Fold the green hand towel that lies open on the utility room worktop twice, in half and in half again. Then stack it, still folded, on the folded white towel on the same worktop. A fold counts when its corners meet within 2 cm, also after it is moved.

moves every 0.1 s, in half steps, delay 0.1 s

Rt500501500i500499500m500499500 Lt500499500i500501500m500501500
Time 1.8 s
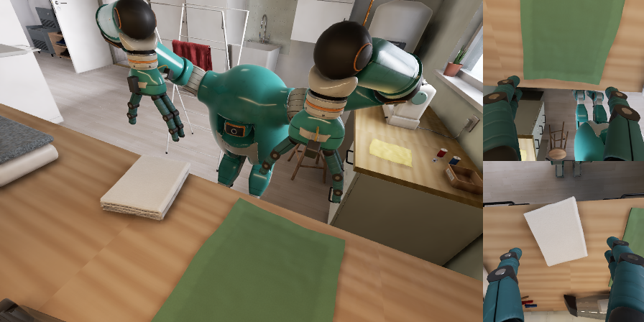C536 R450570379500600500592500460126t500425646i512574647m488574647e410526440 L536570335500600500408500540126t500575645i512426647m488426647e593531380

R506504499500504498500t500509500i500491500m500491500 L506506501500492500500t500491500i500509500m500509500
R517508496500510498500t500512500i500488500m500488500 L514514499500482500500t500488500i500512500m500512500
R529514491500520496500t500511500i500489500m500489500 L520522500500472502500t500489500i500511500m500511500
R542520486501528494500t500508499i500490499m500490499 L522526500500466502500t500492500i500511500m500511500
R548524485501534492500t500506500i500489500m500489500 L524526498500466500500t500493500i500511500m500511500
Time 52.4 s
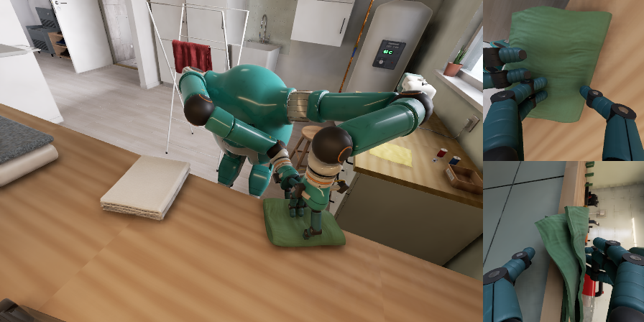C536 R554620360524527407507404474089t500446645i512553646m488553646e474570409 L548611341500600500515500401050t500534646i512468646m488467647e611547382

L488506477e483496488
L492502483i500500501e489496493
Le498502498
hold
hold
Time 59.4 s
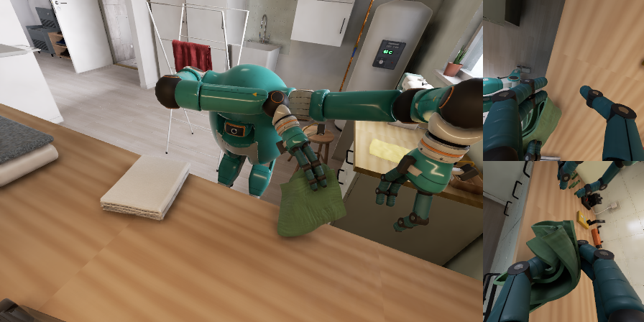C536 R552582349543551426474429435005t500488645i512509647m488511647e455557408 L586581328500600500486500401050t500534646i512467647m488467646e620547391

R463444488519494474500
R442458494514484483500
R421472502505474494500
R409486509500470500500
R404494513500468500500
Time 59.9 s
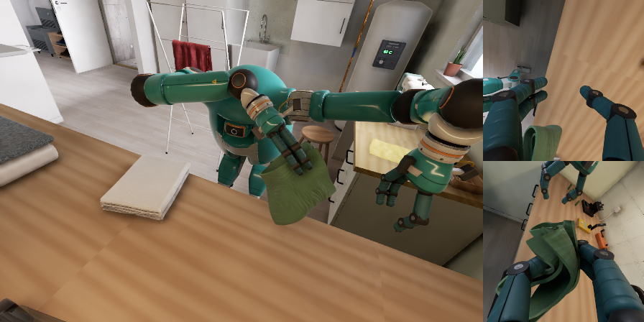C536 R537570348561552440474441423005t500488645i512509647m488511646e438558410 L586581328500600500486500401050t500534646i512467647m488467646e620548391

R404498513500468500500e413530528
R406498513500470500500e423530530
R406496513500470502500
R406498513500468502500
R404498513500468500500
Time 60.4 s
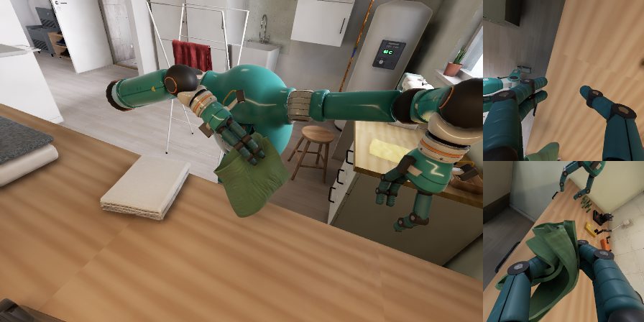C536 R511569353576552460497441419005t500488645i512509647m488510646e414567418 L586581328500600500486500401050t500534646i512467647m488467646e620547391

R404498513500470500500
R406496513500470502500
R408496513500468502500
R406498513500468502500
R406498513500468500500e491494507
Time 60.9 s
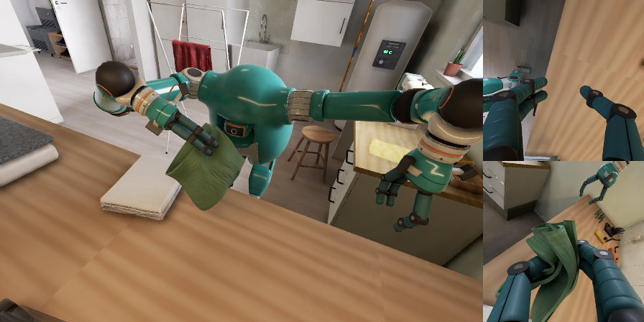C536 R485568357584552483520441422005t500488645i512509647m488510646e405575424 L586581328500600500486500401050t500534646i512467647m488467646e620547391

R406498513500468500500
R406496513500470502500
R408500513500470502500
R410502513500470502500
R425516511500474502500
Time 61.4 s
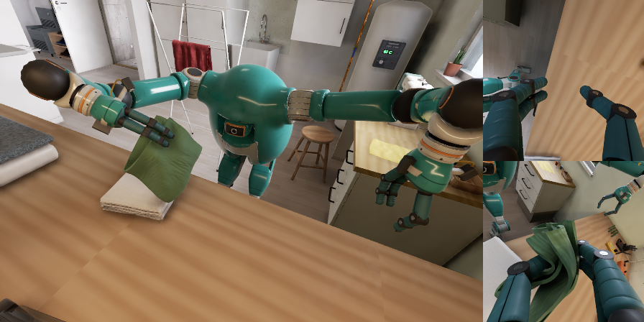C536 R459568362586551508541441431005t500488645i512509647m488510646e405572424 L586581328500600500486500401050t500534646i512467647m488467646e620547391

R442532512500480502500
R462546514496488502500
R476552520490494499500
R481550526484494496500e456546538
R479546532480494496500
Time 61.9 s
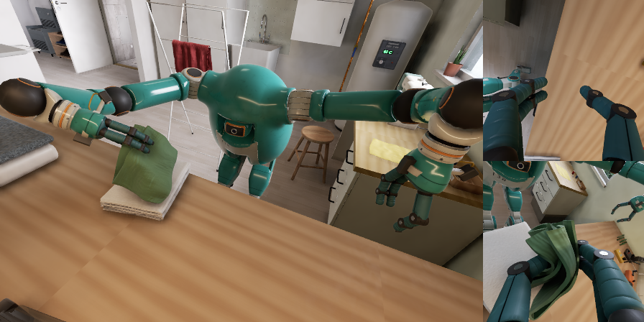C536 R446578367585551516549437440005t500488645i512509647m488510646e404575425 L586581328500600500486500401050t500534646i512467647m488467646e620547391

R476542536479494494500
R474540538477494492500
R474538536477494494500
R477536532474492495500
R481530526470492497500
